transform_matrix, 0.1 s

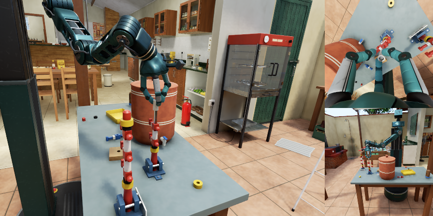R 378 -481 286, 19 5 -98, -95 -23 -20, 18, tips 0 -17 152, 15 9 153, -15 9 153. Base. Camera 127 -1066 456, 40 87 -30, 91 -41 4
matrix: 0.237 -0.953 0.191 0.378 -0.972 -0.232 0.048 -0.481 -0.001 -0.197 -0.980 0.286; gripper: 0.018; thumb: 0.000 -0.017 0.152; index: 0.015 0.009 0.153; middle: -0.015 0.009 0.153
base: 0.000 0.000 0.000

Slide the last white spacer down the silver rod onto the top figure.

matrix: 0.236 -0.971 0.044 0.378 -0.972 -0.236 0.013 -0.481 -0.002 -0.046 -0.999 0.269; gripper: 0.003; index: 0.009 0.005 0.150; middle: -0.009 0.005 0.150
